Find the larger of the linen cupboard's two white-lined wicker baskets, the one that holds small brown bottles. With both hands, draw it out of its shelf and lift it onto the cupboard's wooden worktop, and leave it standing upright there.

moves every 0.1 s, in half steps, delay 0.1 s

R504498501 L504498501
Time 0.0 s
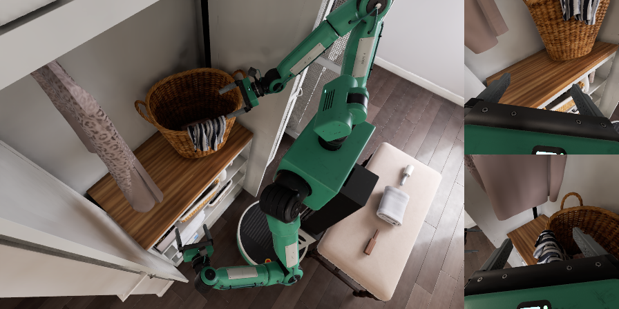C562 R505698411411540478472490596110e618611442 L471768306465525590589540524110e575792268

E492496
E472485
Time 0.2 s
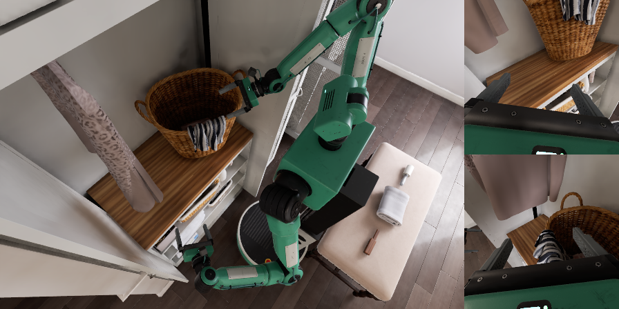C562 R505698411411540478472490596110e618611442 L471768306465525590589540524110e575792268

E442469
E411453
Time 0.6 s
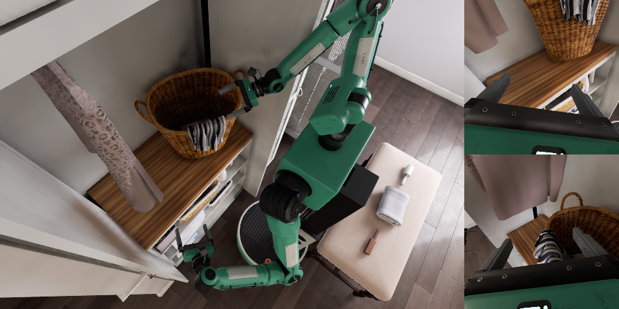C562 R505698411411540478472490596110e618611442 L471768306465525590589540524110e575792268

L503498500 E350420
E347418
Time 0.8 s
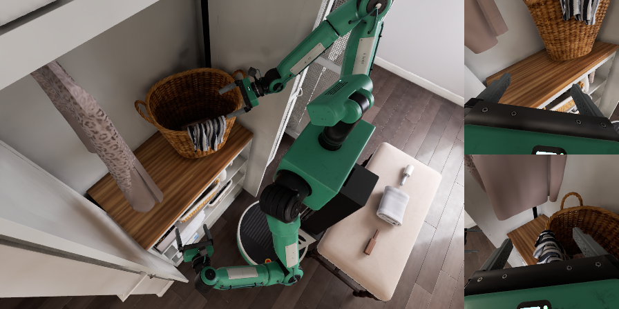C562 R505698411411540478472490596110e618611442 L471768306465525590589539524110e575792268

E354422
E371432
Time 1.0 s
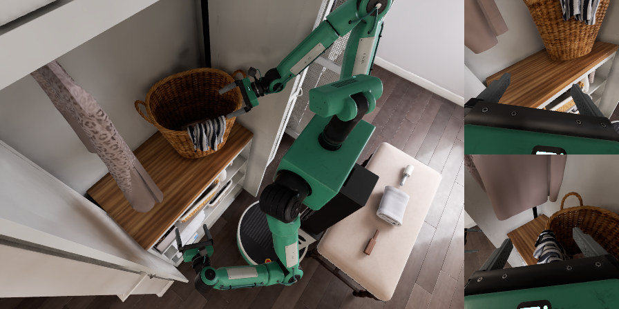C562 R505698411411540478472490596110e618611442 L471768306465525590589540524110e575792268

E397445
E429462
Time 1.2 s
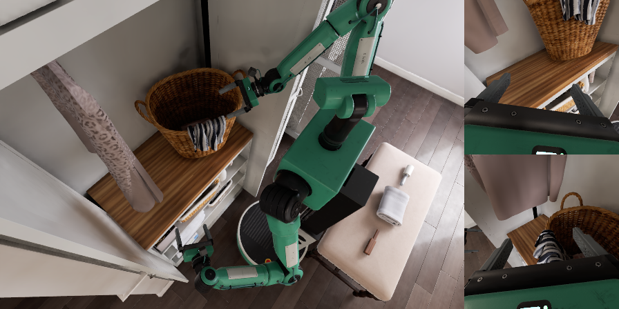C562 R505698411411540478472490596110e618611442 L471768306465525590589540524110e575792268

hold
hold
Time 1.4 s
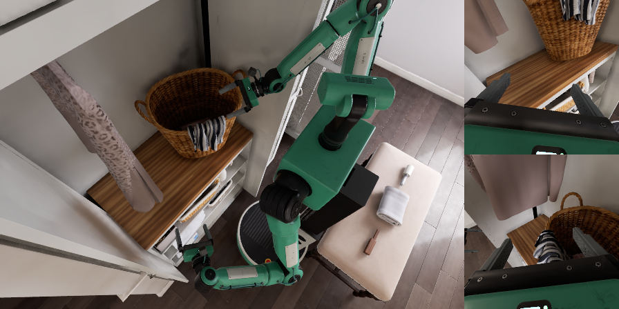C562 R505698411411540478472490596110e618611442 L471768306465525590589540524110e575792268

hold
hold
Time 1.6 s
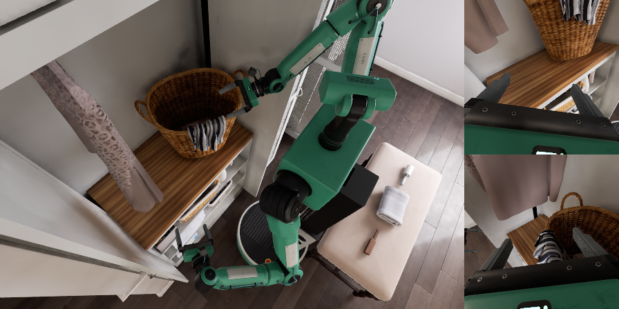C562 R505698411411540478472490596110e618611442 L471768306465525590589540524110e575792268

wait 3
E503502
E519509
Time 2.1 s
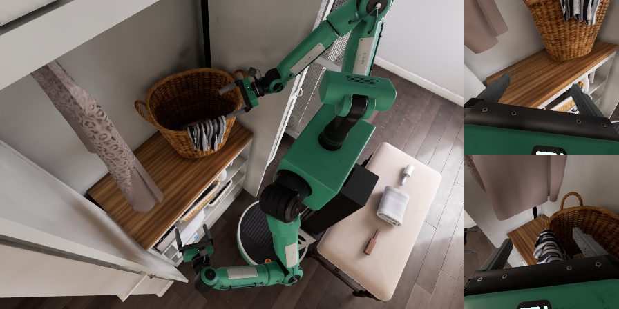C562 R505698411411540478472490596110e618611442 L471768306465525590589540524110e575792268

E545521
E576535
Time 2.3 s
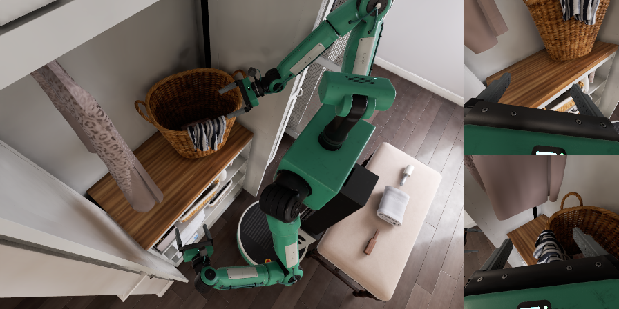C562 R505698411411540478472490596110e618611442 L471768306465525590589540524110e575792268

E605548
E629559
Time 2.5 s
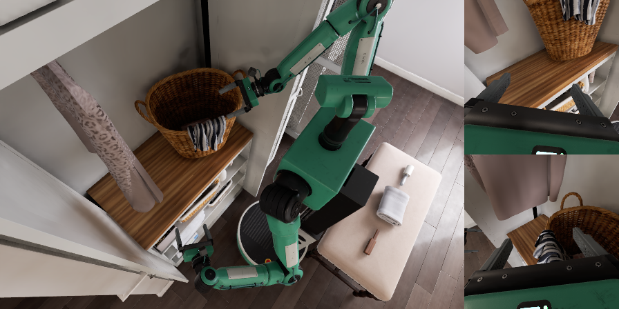C562 R505698411411540478472490596110e618611442 L471768306465525590589540524110e575792268

E647568
E656572
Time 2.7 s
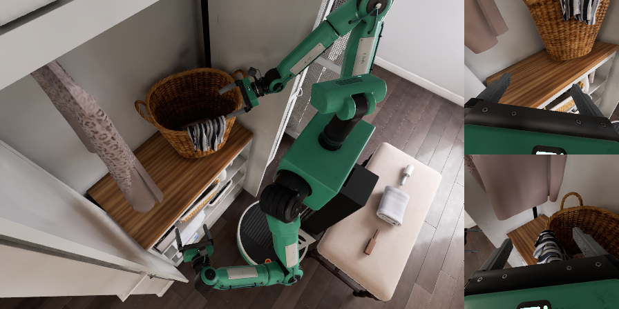C562 R505698411411540478472490596110e618611442 L471768306465525590589540524110e575792268

E657572
E649568
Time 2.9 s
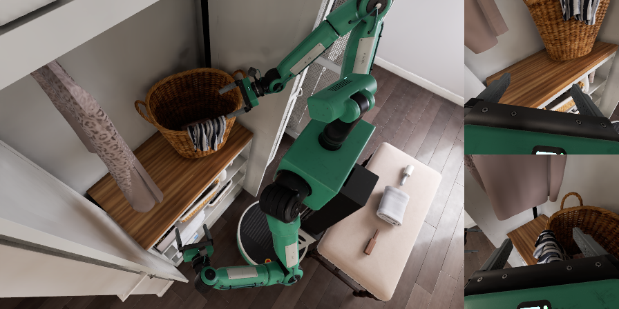C562 R505698411411540478472490596110e618611442 L471768306465525590589540524110e575792268

E633561
E609551
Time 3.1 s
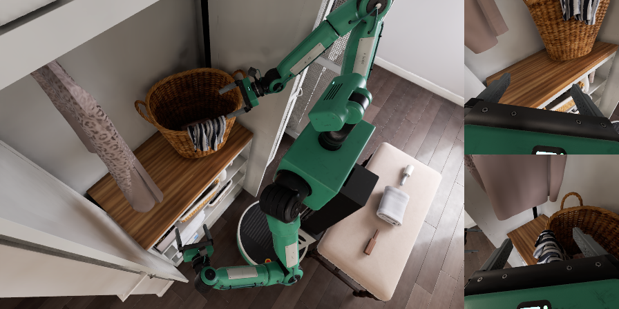C562 R505698411411540478472490596110e618611442 L471768306465525590589540524110e575792268

E581537
E548522
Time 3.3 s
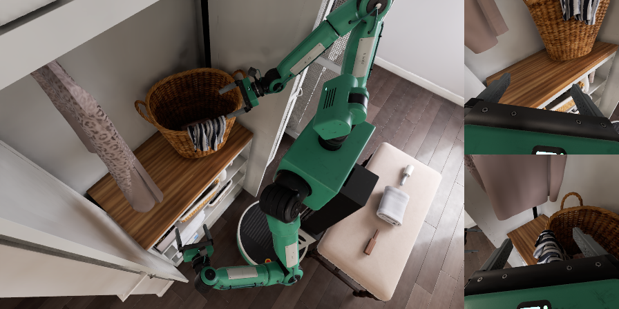C562 R505698411411540478472490596110e618611442 L471768306465525590589540524110e575792268

hold
hold
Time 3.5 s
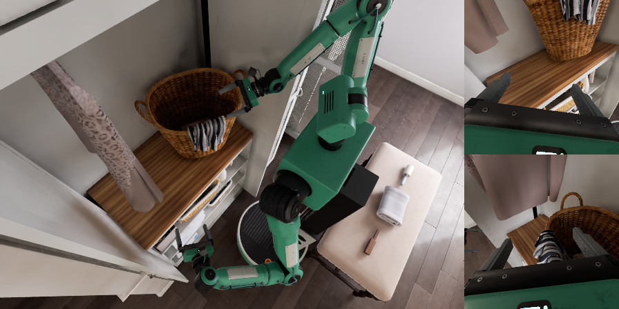C562 R505698411411540478472490596110e618611442 L471768306465525590589540524110e575792268

hold
hold
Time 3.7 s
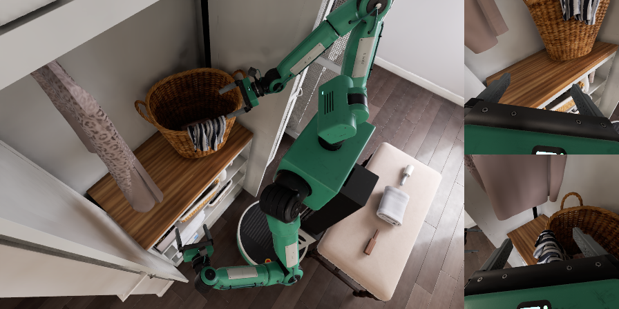C562 R505698411411540478472490596110e618611442 L471768306465525590589540524110e575792268

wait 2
R508488488496498503460e506506521 L498506502500500498460
R516474475491494506460e517514546 L495518507499500494460
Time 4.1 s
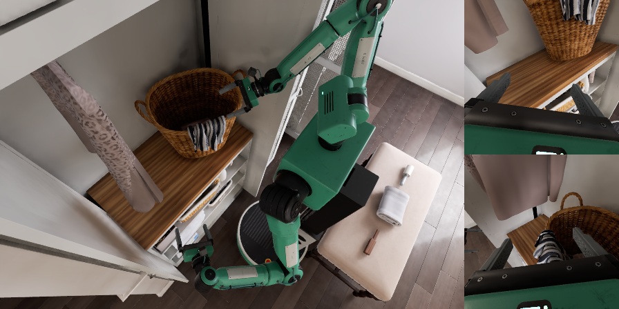C562 R505698411411540478472490596110e618611442 L471768306465525590589540524110e575792268

R525452463481490508460e534522563 L489534514500500488460
R535430449474486511472 L481552520498500480471
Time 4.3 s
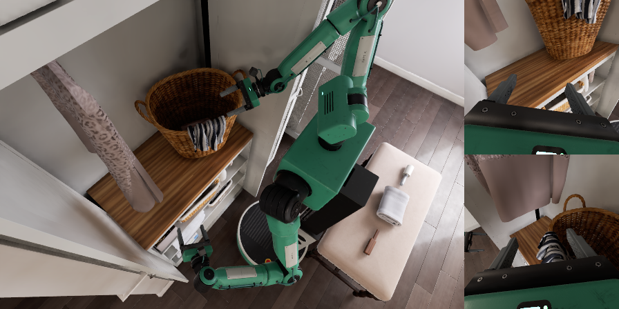C562 R506696408411537475471492595078e619612446 L470770307465526590590538524078e575792268

R541414447472484513500 L476568523497498476500
R546402451470484516500 L474582525495494474500
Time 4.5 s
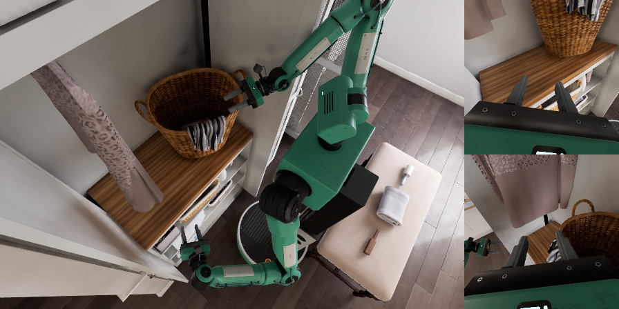C562 R509688403411531468466501594050e625614454 L468776309467529590592531523049e573793267

R549398460470484516500 L477590527495492472500
R554398471472484513500 L481590528495490472500e487512519
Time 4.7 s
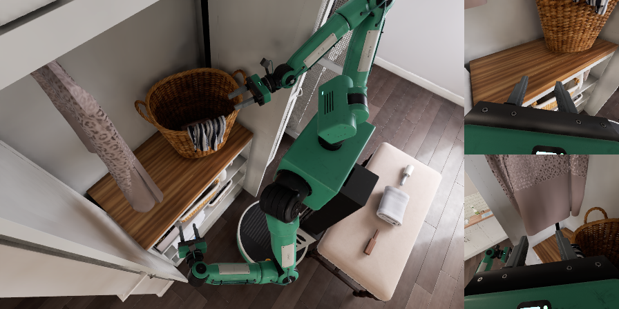C562 R513678397411522460461509591050e631618461 L464785312469533589594522525049e571793268

R557396481472486513500 L483592530494488477500e493514528
R561398486474486515500 L487590527494486479500e500512531
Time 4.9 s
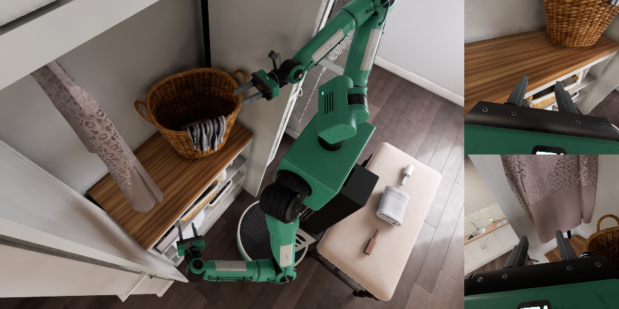C562 R519666393413513453455517588050e638623468 L462796315470538587595512528049e570794270

R565400490478484514500 L490594524494482481500
R568402493480484512500 L490594522493480485500
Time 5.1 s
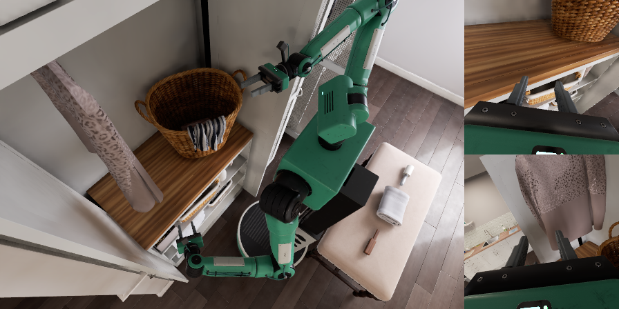C562 R525655392415503448450523583050e644628474 L460806318469542585594504533049e569796273

R575406498484484511500 L494594520494478489500
R579414499488484512500 L495594517494476491500
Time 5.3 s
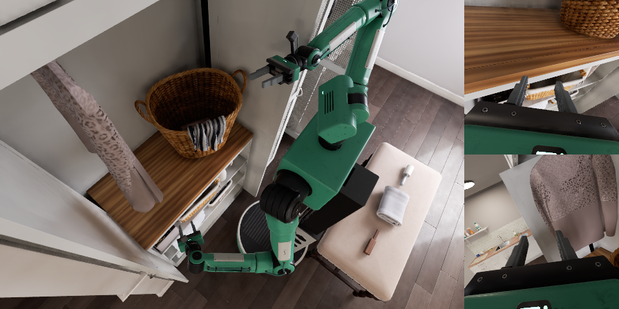C562 R532644391418495443444527578050e650634480 L458817321465546582592499540049e571797278

R582420503492484512500 L497594519495476495500
R587426506496484511500 L497594517496474499500
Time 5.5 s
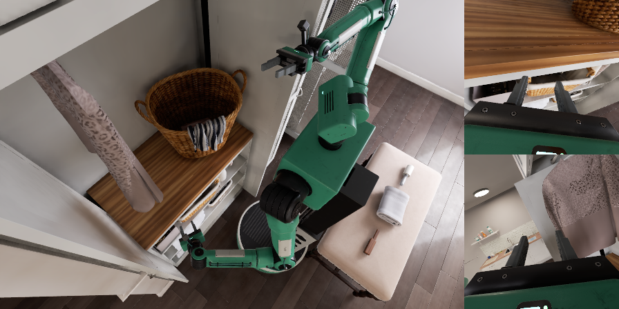C562 R541635391422488438438528573050e655641484 L458828323460549577588497548049e573799283

R592432511498484513500 L499596515496474501500
R595442516503486514500 L498588513498476502500
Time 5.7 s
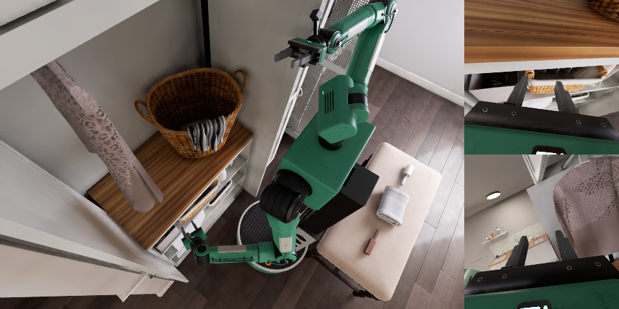C562 R550626392426484434433526569050e660649488 L457839325453550572583497556049e576800290

R598452524505486515500 L500580510498478502500
R599462528505484517500 L501564506498480502500
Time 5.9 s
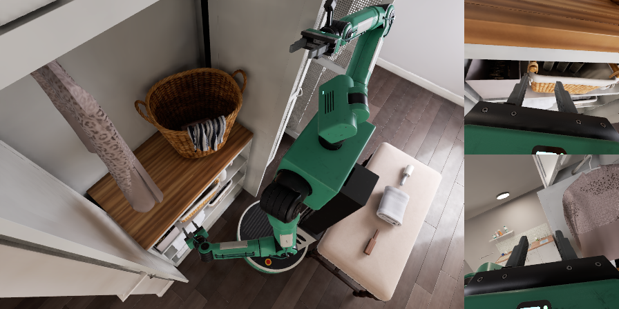C562 R560619394431481430428522566050e664657492 L457849327446550567577498564049e577801297

R591476529506484519500 L501544504498486502500
R579490528504484522500 L500524502498492502500
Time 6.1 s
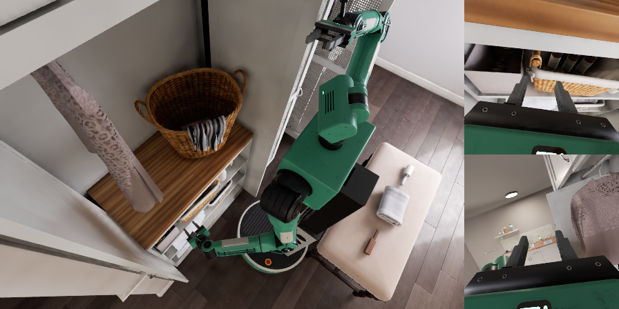C562 R572615398436478426423516562050e666667497 L457857328440550563572499570049e578801302

R568496526502484522500 L500512498
R555502524498484523500
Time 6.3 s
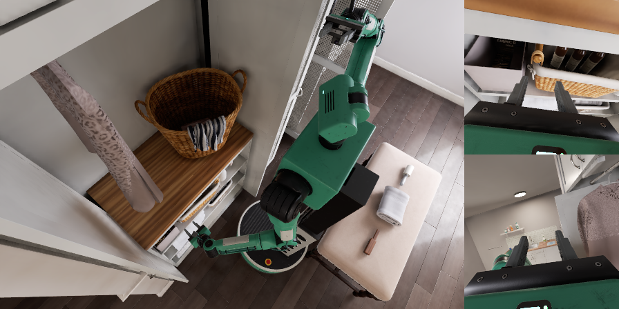C562 R581614402442474422419509557050e667677500 L457860328438550560570500572049e578802304

R545506522496484521500 L502500498
R539508523494486520500 L502500498
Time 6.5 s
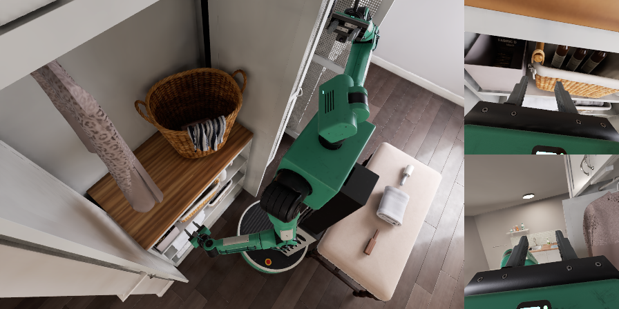C562 R587614405449469420415502553050e667686503 L457861328438550560569500572049e578802304

R535508524491486518500
R532510527491486516500
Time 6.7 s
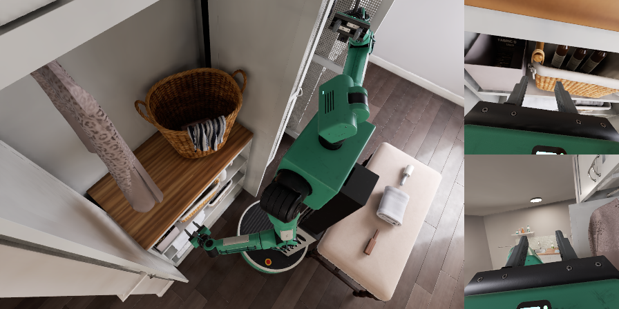C562 R592615408456464418413497549050e666694504 L457861328438550560569500572049e578802304

R530510527490488514500 L500500498
R528512529488490512500
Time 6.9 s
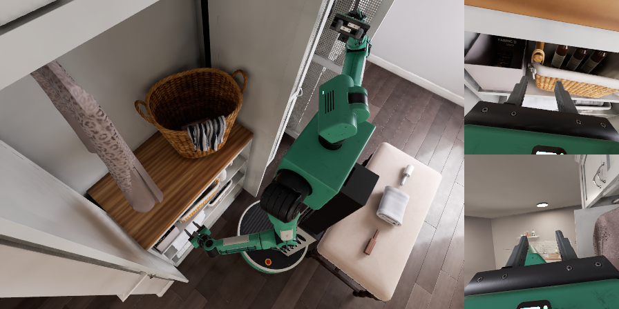C562 R595616412462458417411493545050e666701505 L457861328438550560569500572049e578802304

R526514532487492509500
R527516534489492506500
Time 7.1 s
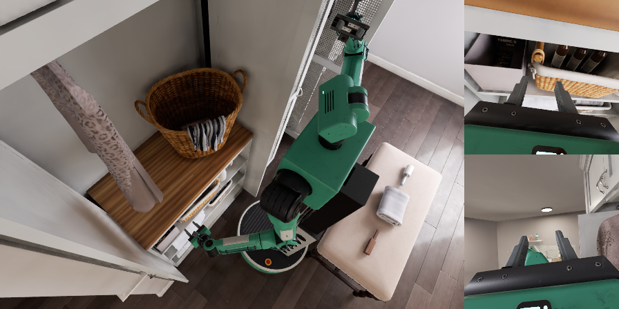C562 R599617416467453418410491542050e666707505 L457861328438550560569500572049e578802304

R527516534489492508500e483572497
R526518538487492509500e467584498
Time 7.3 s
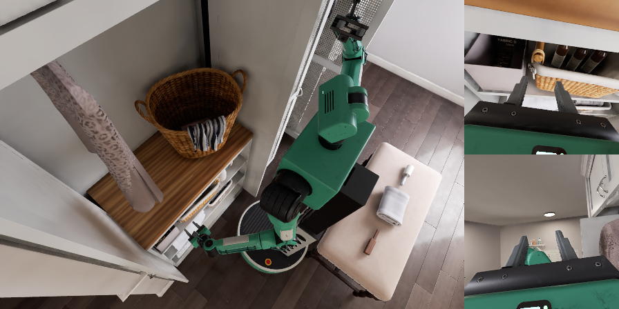C562 R601619420470449419409490540050e668714504 L457861328438550560569500572049e578802304

R523526546487494505500e473598489
R524532552486498503500e475604478
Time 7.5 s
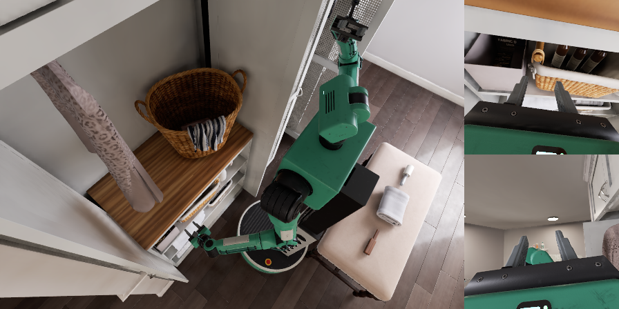C562 R604621425474444421408489538050e665724503 L457861328438550560569500572049e578802304

R527540556484500501500e479616467
R525554565481502497500e484628448
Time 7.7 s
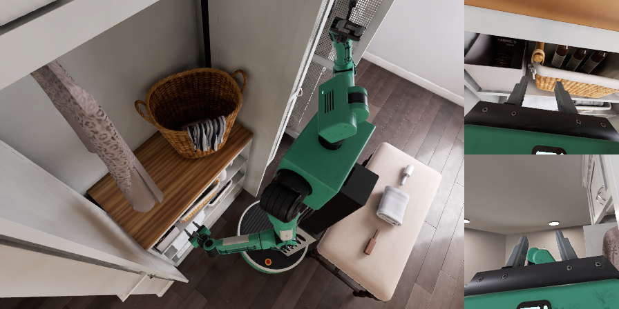C562 R607625431475439424408490538050e662736501 L457861328438550560569500572049e578802304

R520568572480504494500e505630428
R511576567482508489500
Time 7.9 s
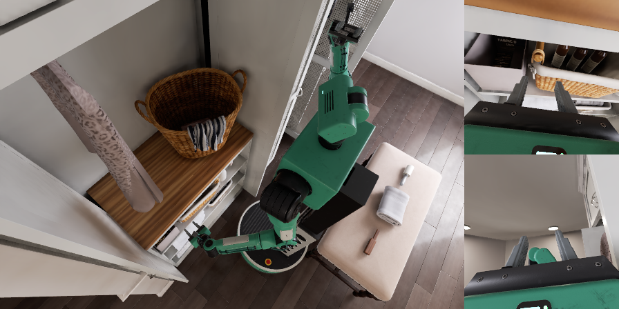C562 R610631439474434429408494539050e661750495 L457861328438550560569500572049e578802304

R504584562483510485500
R498590553482508481500
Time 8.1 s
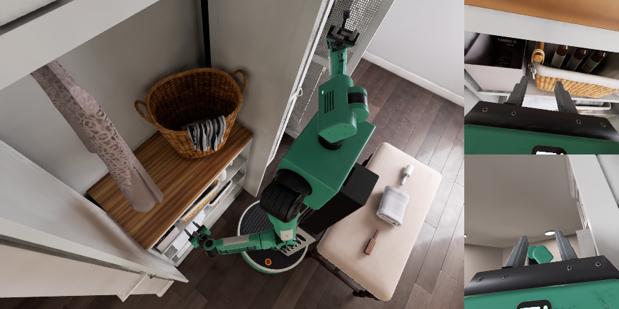C562 R611640447469430435409501542050e664763486 L457861328438550560569500572049e578802304

R492596544484508479500
R488600535485508476500
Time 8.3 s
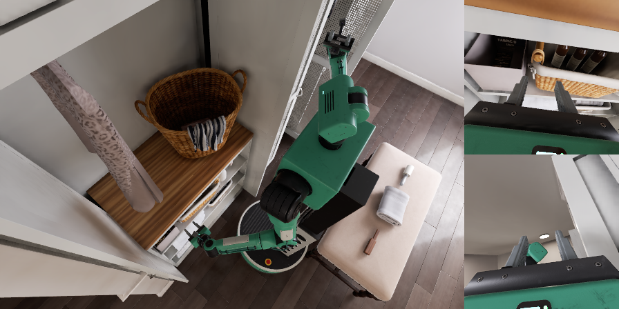C562 R611650454462428442411510545050e670773473 L457861328438550560569500572049e578802304

R487602529483504477500e557538385
R486606521483502477500
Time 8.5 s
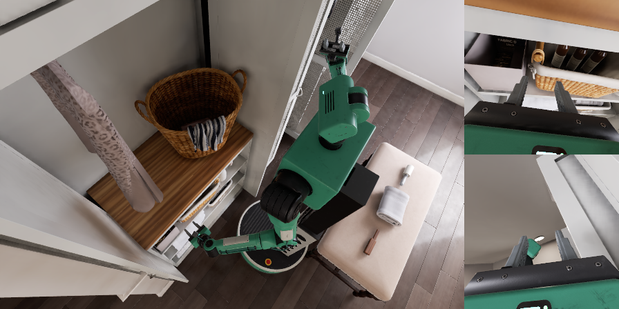C562 R610662459454428448414521547050e676779461 L457861328438550560569500572049e578802304

R488606512483502475500
R489608504483500475500
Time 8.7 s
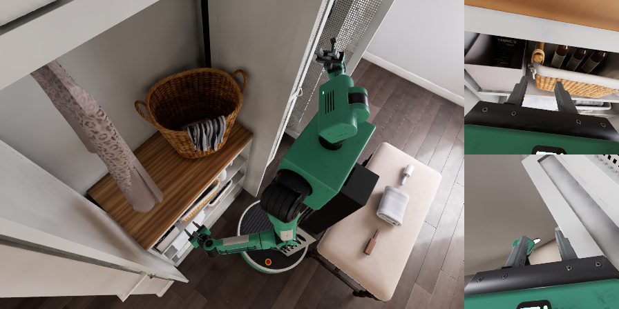C562 R608674462448429453417531546050e682783447 L457861328438550560569500572049e578802304

R489606496483498477500e547496393
R490600490481498477500
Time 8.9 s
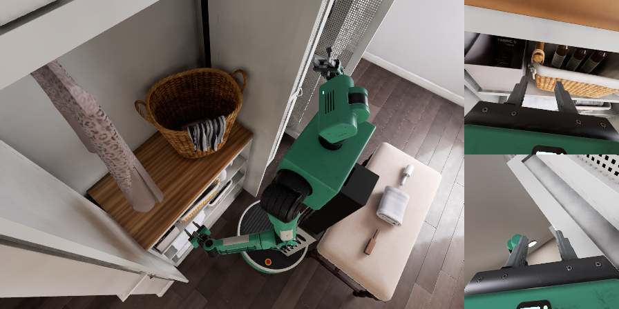C562 R607686463441431458420543543050e687784434 L457861328438550560569500572049e578802304

R491588487482498479500
R493562487487498486500
